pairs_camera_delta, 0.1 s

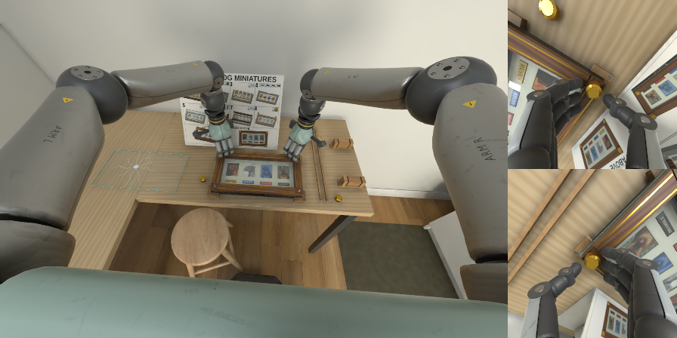R 173 -67 778, -4 60 80, -71 55 -45, 32, tips 0 -26 145, 23 24 146, 0 24 147, -23 24 146. L -125 -83 787, 2 60 80, -39 -73 56, 32, tips 0 26 145, 23 -24 147, 0 -24 146, -23 -24 146. Base. Head 4 54. Camera 655, 0 -58 -82

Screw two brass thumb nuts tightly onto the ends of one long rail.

R: position x=-2 y=+3 z=-2 rotation rx=-0.1 ry=-15.9 rz=-22.5 thumb thumb_x=+0 thumb_y=+0 thumb_z=+0 index index_x=+0 index_y=+0 index_z=+0 middle middle_x=+0 middle_y=+0 middle_z=+0 ring ring_x=+0 ring_y=+0 ring_z=+0 | L: position x=-3 y=-2 z=+3 rotation rx=-0.1 ry=-15.9 rz=-22.5 grip=+1 thumb thumb_x=+0 thumb_y=+0 thumb_z=+0 index index_x=+0 index_y=+0 index_z=-1 middle middle_x=+0 middle_y=+0 middle_z=+0 ring ring_x=+0 ring_y=+0 ring_z=+0 | base forward=+0 left=+0 turn_left=+0.0 | head pan=-0.1 tilt=-0.1
